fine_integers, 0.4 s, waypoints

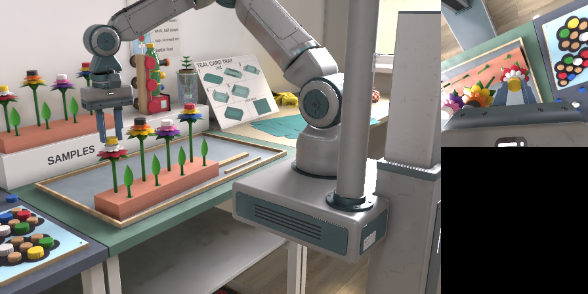R 459 323 973, -1 0 -100, 26 97 -1, 28. Base. Camera -443 908 1267, 65 -70 -30, -74 -68 -1
45860,32302,97307,-4082,-31087,73,2835,0,0,0

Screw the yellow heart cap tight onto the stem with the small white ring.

45862,32314,97087,-17043,-26380,177,1850,-20,1,3
